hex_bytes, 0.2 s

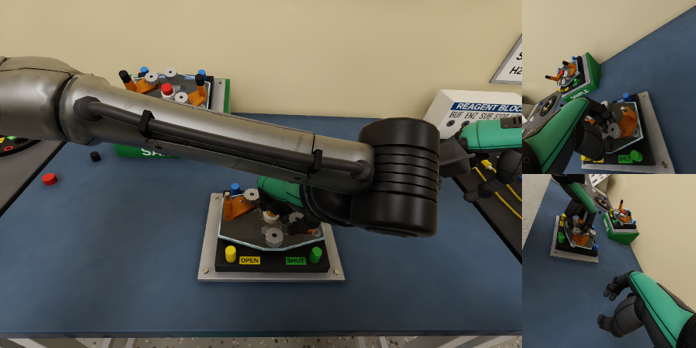R 320 273 279, -1 100 0, -82 -1 57, 33, tips 15 23 124, 23 71 125, 7 71 125, -10 40 66, -21 39 60. L 66 306 228, -2 100 2, 38 3 -92, 10, tips 7 -36 121, 25 -65 126, 6 -57 123, -10 -43 56, -22 -42 51. Base. Head -16 32. Camera 381, 4 68 73, 100 -6 0

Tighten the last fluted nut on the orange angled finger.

800800800800800800A8080080080080080080080080080080080080080080080080D8078007F27F47A2D5783B8A383681876E82E7EE7E0815800800800800800800800800800800800
